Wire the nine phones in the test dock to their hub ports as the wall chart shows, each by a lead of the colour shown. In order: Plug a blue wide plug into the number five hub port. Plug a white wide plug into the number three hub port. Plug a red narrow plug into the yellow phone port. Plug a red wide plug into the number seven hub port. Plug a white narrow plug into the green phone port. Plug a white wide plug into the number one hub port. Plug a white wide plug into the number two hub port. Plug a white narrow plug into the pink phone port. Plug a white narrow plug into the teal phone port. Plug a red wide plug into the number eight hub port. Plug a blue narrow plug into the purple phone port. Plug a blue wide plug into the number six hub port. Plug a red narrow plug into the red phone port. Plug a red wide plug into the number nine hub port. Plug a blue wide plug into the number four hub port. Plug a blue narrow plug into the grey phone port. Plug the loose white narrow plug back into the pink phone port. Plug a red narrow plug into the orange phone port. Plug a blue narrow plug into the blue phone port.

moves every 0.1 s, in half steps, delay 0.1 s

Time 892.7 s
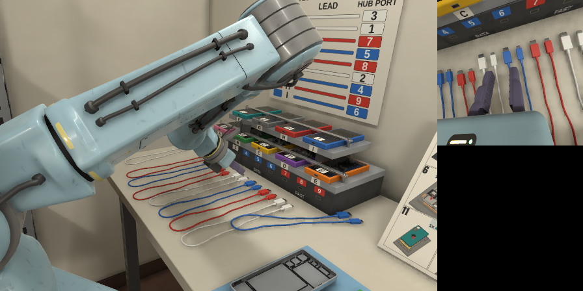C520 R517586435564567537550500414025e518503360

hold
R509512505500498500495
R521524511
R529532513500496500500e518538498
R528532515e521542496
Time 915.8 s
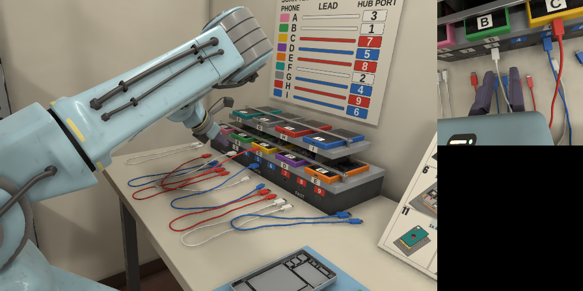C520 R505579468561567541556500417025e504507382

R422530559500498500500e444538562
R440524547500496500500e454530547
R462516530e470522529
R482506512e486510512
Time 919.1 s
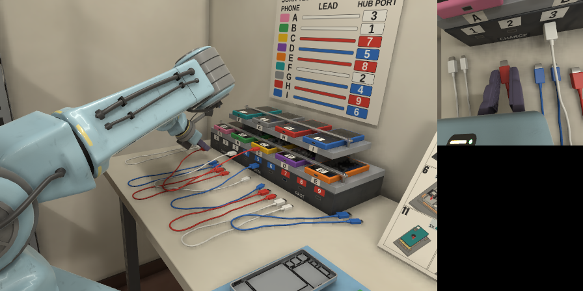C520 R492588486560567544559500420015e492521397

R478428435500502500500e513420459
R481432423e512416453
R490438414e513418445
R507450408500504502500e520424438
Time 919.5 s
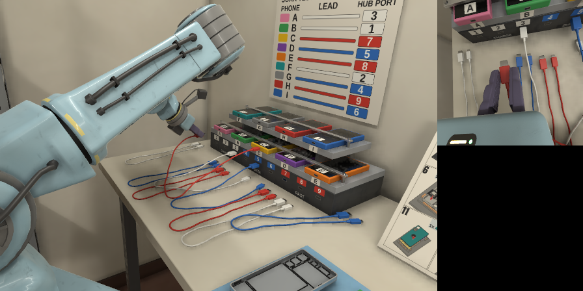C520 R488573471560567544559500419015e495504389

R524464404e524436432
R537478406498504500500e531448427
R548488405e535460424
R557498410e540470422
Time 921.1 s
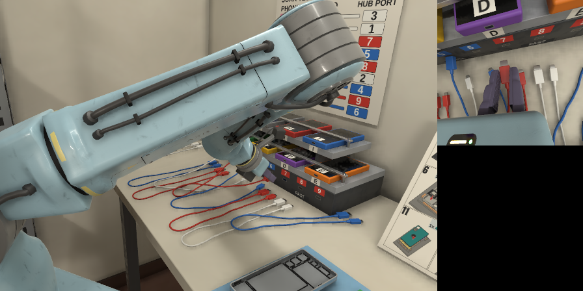C520 R537588429562567540554500416015e526506345

R527514513e506520503
R515506510
hold
hold
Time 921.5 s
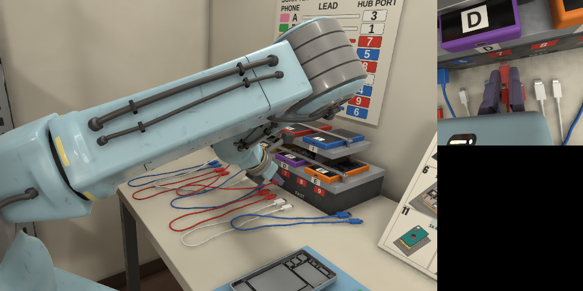C520 R542591431562567540554500416015e528510346

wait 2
R502502500500502500500
R504502502
R505502505
R507500505
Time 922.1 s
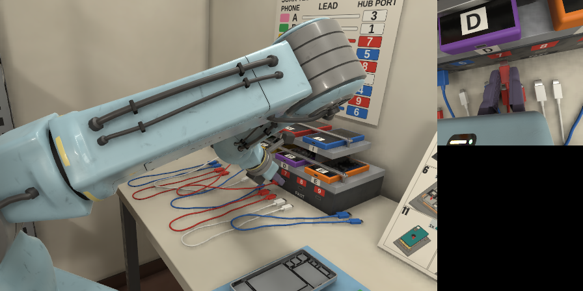C520 R542591431562567540554500416015e528510346

R509500507
R511500507
R511500507
R513500508
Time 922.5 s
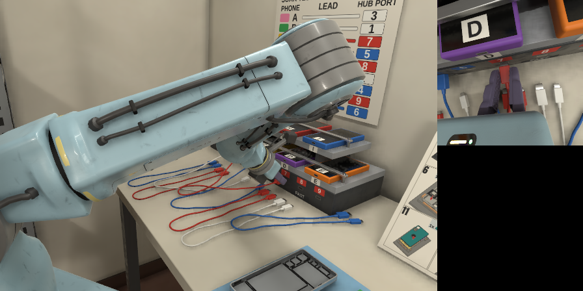C520 R543591432562568540554500416015e528511346

R517500510
R519500512
R517500510
R500500500500500498500
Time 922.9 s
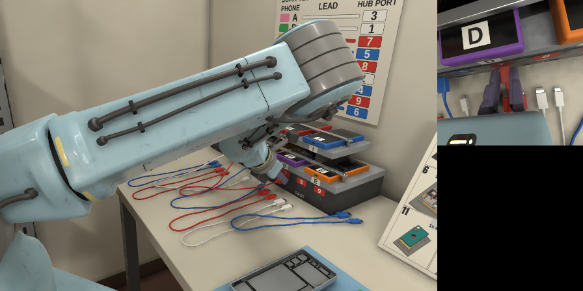C520 R545591433562568539554500416015e528511347

hold
hold
R502500500
hold
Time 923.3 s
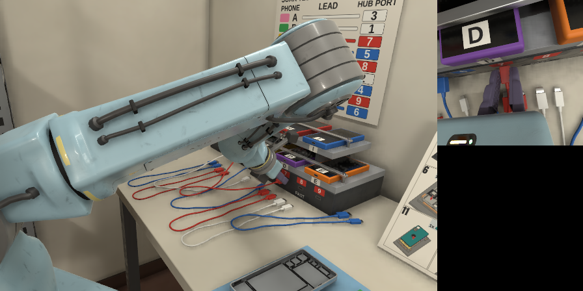C520 R545591433562568540554500416015e528511347

hold
R502500500500500500515
R502500500502500498509
hold
R498500500500500500500
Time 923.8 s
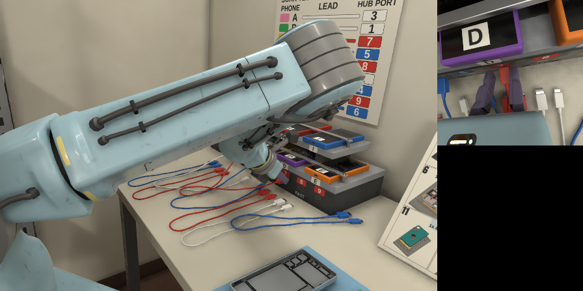C520 R545591433563567540554500416024e528511347

R495492495
R484478486
R473470471500502500500
R470472448500504500500e496462465
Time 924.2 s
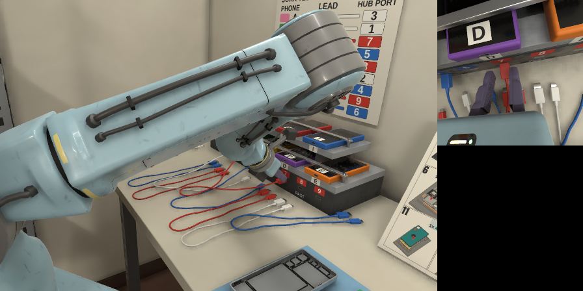C520 R542588431562567540554500416024e527508346

R475482426500506500500
R481496407500508500500
R483506407498508500500e504480446
R489506426498506500500e505490456
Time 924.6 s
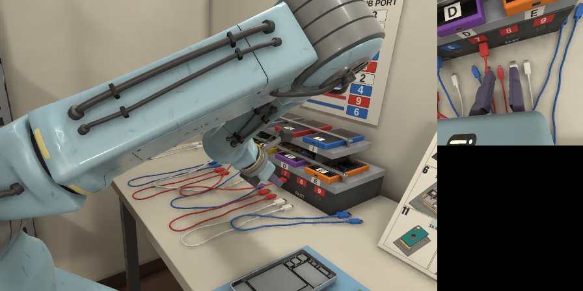C520 R537585414564567537550500413024e526500337

R494504453e501492472
R496502479500502500500
hold
hold
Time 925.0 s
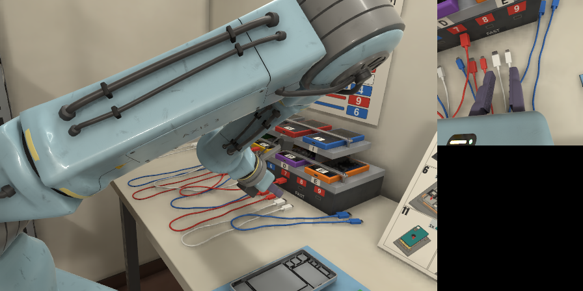C520 R535586405565567536548500412024e527499330

hold
R511512505500500500490
R523524511
R529532513
R531532514
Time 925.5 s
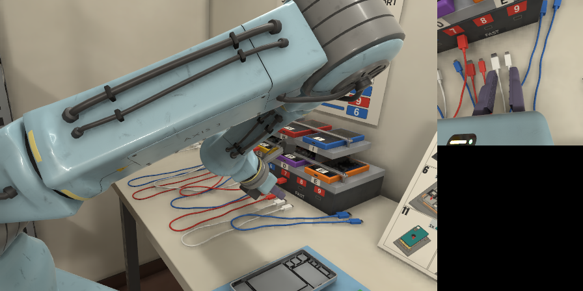C520 R537587406565567535548500412020e528501331

R527530513
R521528513
R513524508
R508518503e508522501
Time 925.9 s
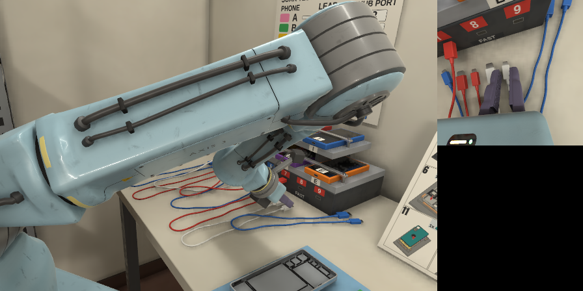C520 R544595409565567535548500412014e531508332

R506514501e506518499
hold
hold
hold
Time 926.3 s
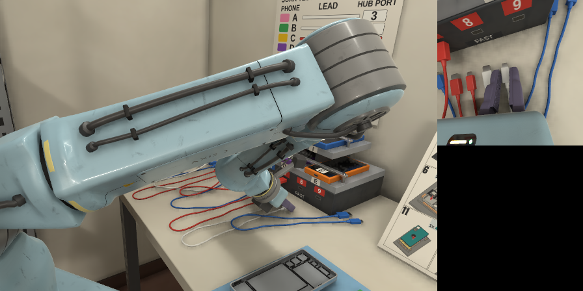C520 R545597410565567535548500412014e532511332

R502500500500500500493
hold
hold
hold
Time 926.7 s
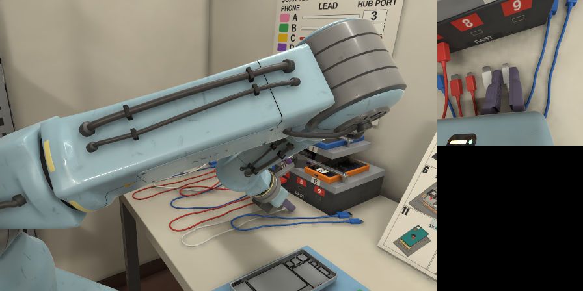C520 R545597410565567535548500412012e532511332

hold
hold
R498490500
R494470499
R488446499
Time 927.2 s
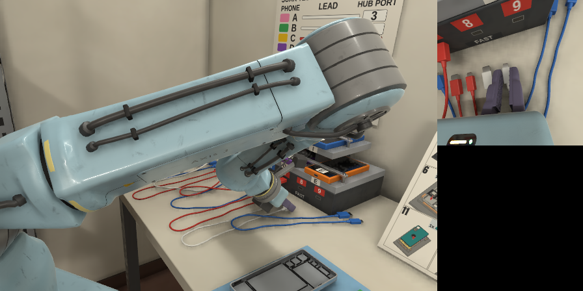C520 R545597410565567535548500412011e532510332

R480426498e473434489
R470412500e465422490
R459402503e455410493
R455398505500498500500e444404493
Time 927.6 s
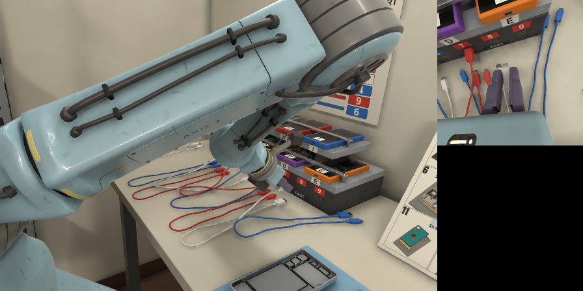C520 R541582410565567536548500412011e526497330

R453398504e437408490
R453398506e433412490
R448400510500498502500e427416489
R443408521e430428500
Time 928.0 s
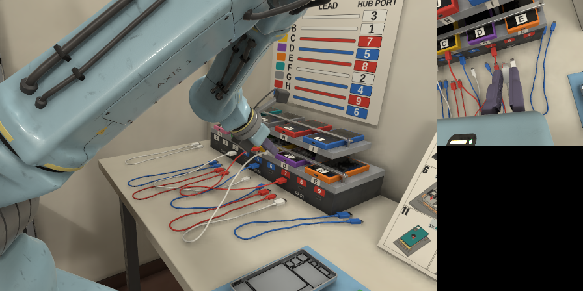C520 R531560411565567536549500413011e513477328

R435426537500498500500e437448521
R429458558e454472549
R429498572500498500500e479502578
R436530581e496526598
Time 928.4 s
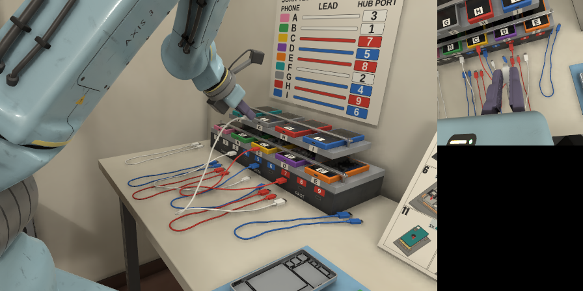C520 R517544418564567537550500414011e500465333

R444550582500498500500e504544605
R450560583e504554603
R460562586500496500500e502562599
R470558585e501564591
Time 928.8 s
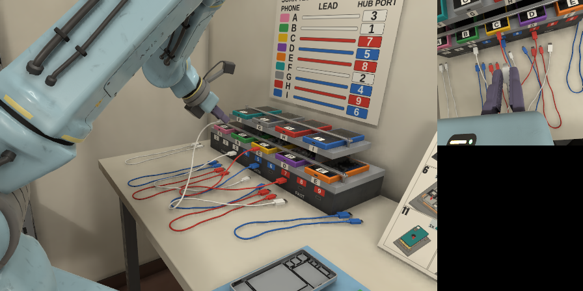C520 R504553436564567538551500414011e499474355

R484554583e502566581
R500550581e504568567
R517548579500498500500e507570555
R529544578e510572548
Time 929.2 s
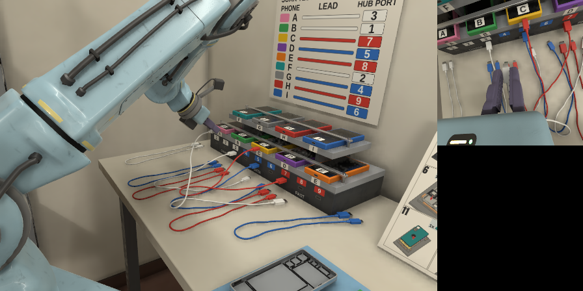C520 R500565454563567538552500415011e500488373

R535540577502498500500e509570543
R538536569e506562535
R538528553e505552527
R534518538e506540515
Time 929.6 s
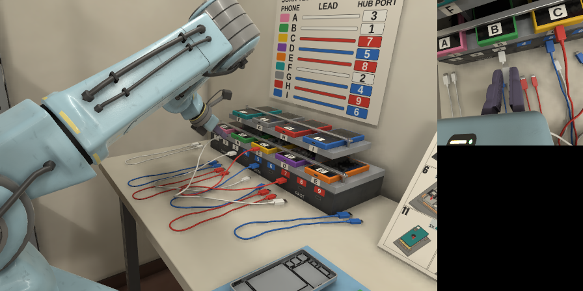C520 R507575471563568539553500415011e501503383

R531514526500498500500
R524510515
hold
hold
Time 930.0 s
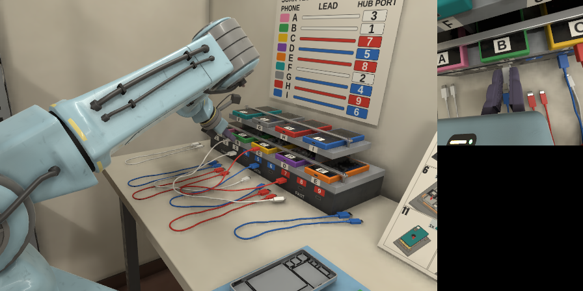C520 R513578477562568539554499416011e502510386

hold
hold
R502498500
hold
R504498502500500498500
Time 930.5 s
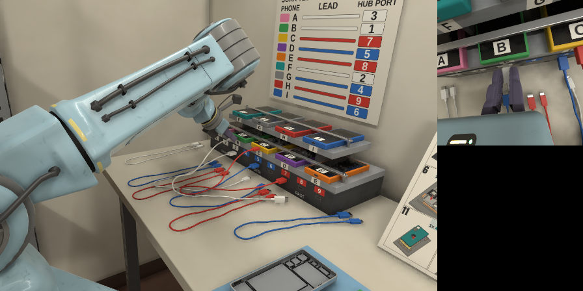C520 R513578477562568540554500416011e502510386

R507500505
R509500507
R511500507
R513500508502500500500
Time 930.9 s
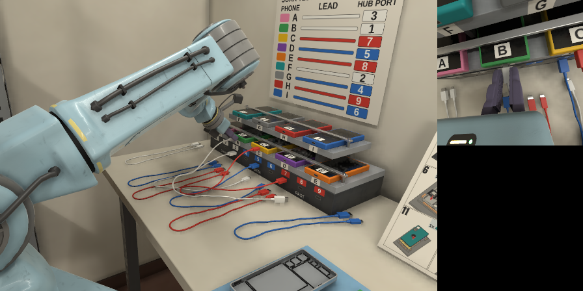C520 R514578478563567539554499416011e502510386

R515500508
R519500510
R519500510
R500500500500500500500
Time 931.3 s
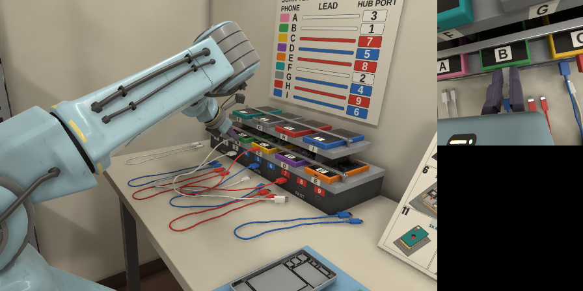C520 R515578479562568540554500416011e502511386

R500500500502500498500
hold
R502500500
hold
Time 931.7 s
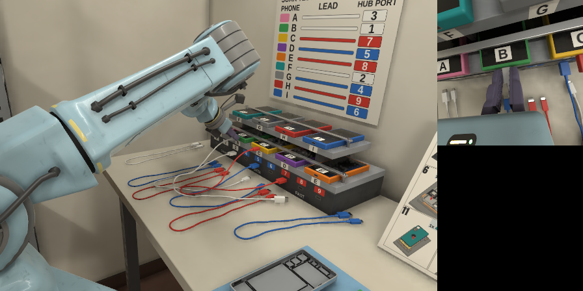C520 R515578479562567540554500416011e502511386

hold
R502500500500500500515
R502500500500500498513
hold
hold
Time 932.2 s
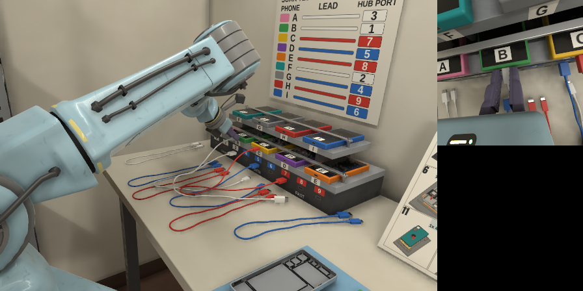C520 R516578479562567540554500416018e502511386

R496496498
R487482488
R481468478
R491460457
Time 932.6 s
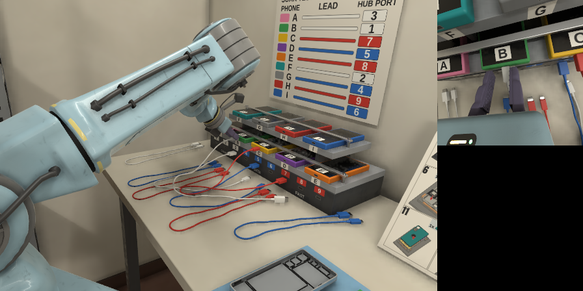C520 R515576478563567540554500416025e502509385

R510462437e522450448
R526482417e534458436
R536506404e539466428
R536522400e541476428
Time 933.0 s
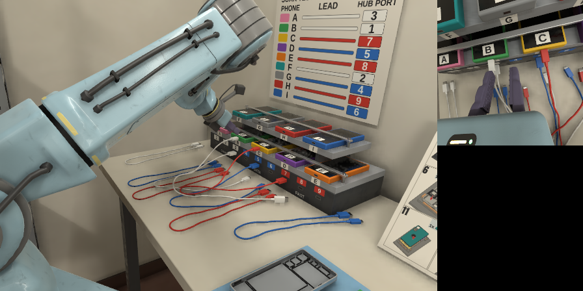C520 R516570465563567541554500416025e506498375

R534530399e538482432
R532532401e534488434
R530532401e534494432
R530532401e535498430
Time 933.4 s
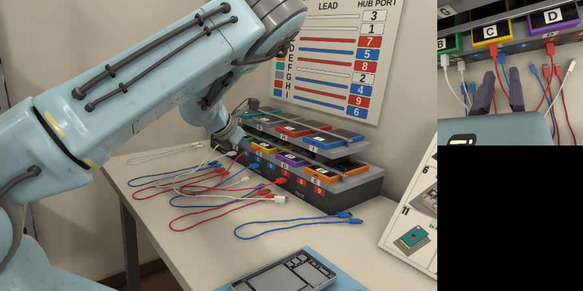C520 R523575443563567541554500416025e514494360

R530532401e533500429
R532532401e533506425
R529530407e529508429
R523524424e523508440
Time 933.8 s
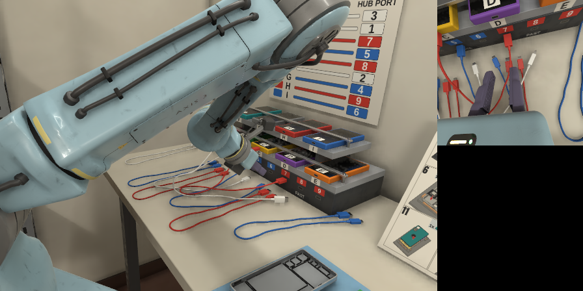C520 R529582421562567540554500416025e521494344

R514516451
R507510477
R503504492
hold
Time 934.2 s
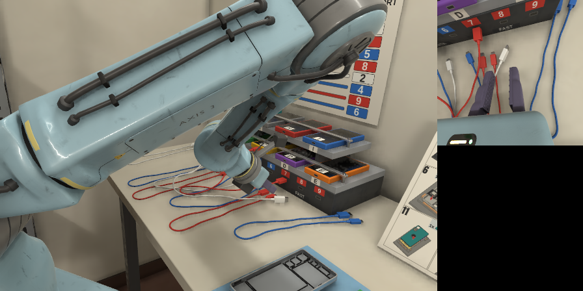C520 R533586410562567540554500416024e525496334

hold
R503502504500510500494
R507506507500522500500
R511510509500532500500
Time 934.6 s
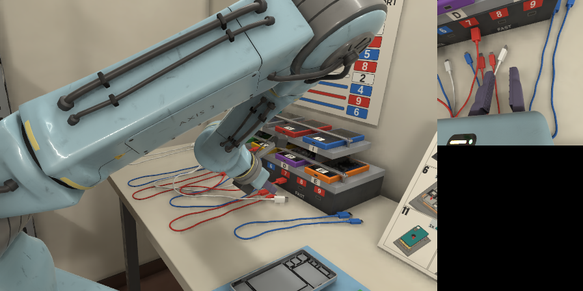C520 R533586409563567539552500415023e524496336

R513510512500536500500
R511512511498536500500e485508555
R509512509498536500500
R511512507500538500500
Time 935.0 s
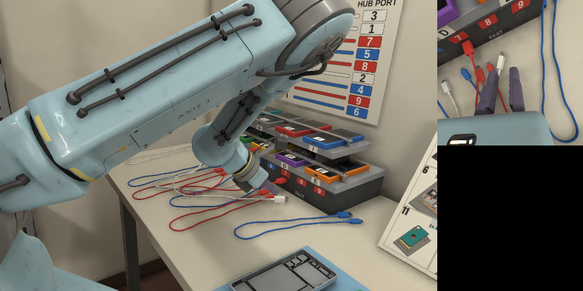C520 R535588411570567524532500405019e521497347

R511512509500536500500
R513516508500528502500
R517518508500522500500e499522524
R517518510500512500500
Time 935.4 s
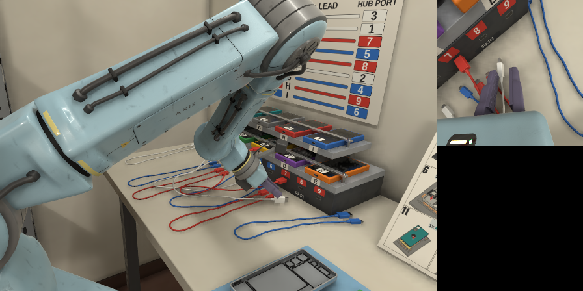C520 R538591413574567503504499400019e518499357

R512514514
R509510509
R506512503
R504516498
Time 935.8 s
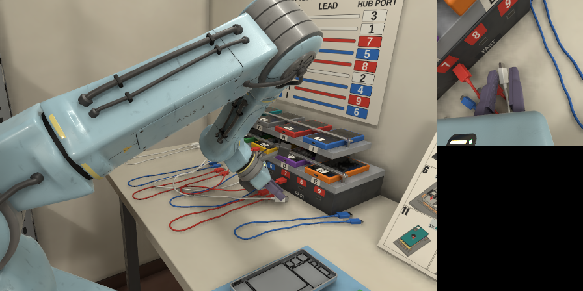C520 R541593416574567499499500400019e519503360

R502520496
R500514500
R502514502
hold
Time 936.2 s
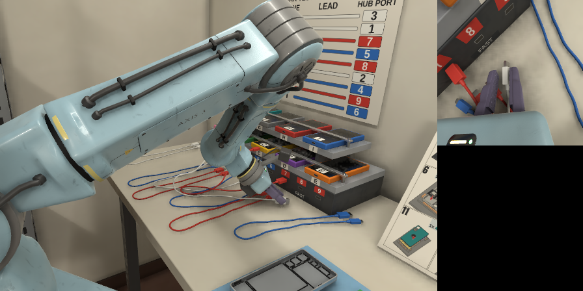C520 R541597416574567499499499400019e519505361

hold
hold
R500502500500500500490
hold
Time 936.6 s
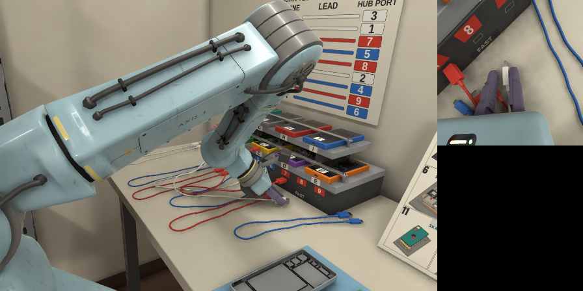C520 R541597416574567499499499400019e519505361

hold
hold
hold
hold
R500502500500500500510
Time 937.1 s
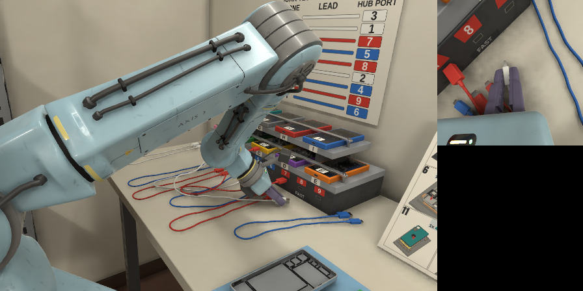C520 R541597416574567499499499400009e519505361

hold
hold
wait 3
R498498498
R497494494
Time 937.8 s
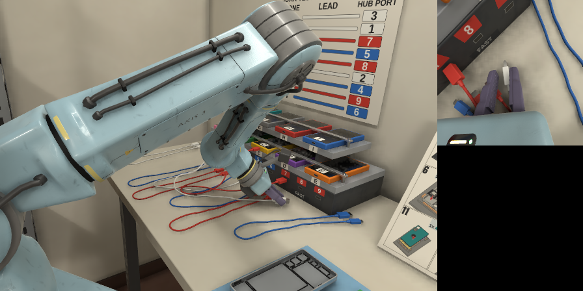C520 R541597416575567499499499400019e519505361

R497490492
R499488492
R501492490e506494487
R499494488
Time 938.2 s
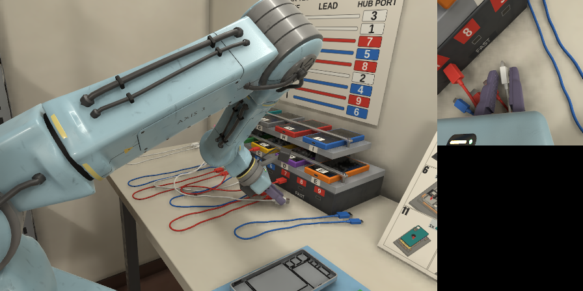C520 R541596414574567499499499400019e519503360

R499498488
R499496492
R501498490
R501498488
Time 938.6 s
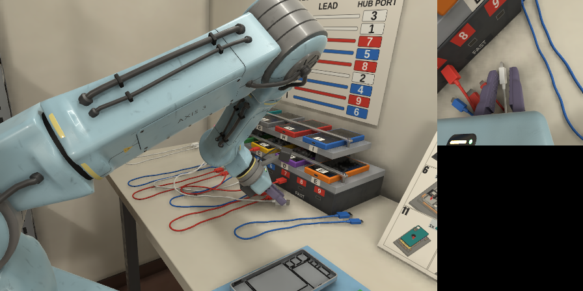C520 R541595412574567499499499400019e519502358

R499502488
R499502490
R499504488
R501504488
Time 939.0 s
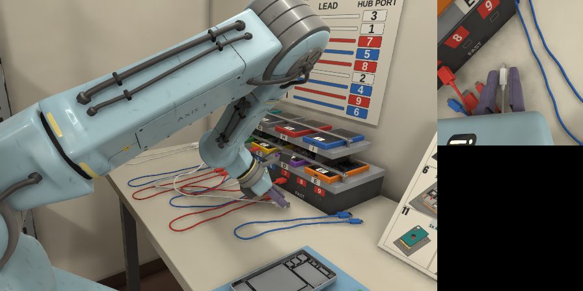C520 R541595410574567499499499400019e520501357

hold
R500500498
R498490500
R496480502500498500506
